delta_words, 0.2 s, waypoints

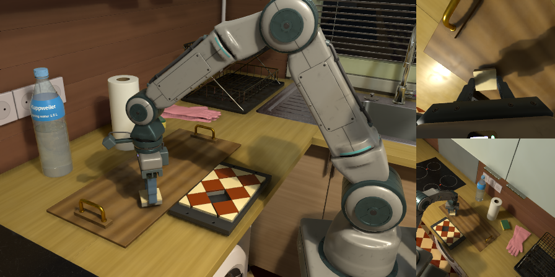R -132 517 775, 0 100 0, -28 0 96, 49. Base. Camera 559, 1 43 90, 100 -2 0

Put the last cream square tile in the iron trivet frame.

R right 15 up 19 away 1 tipaway 0 close 10 B500500500
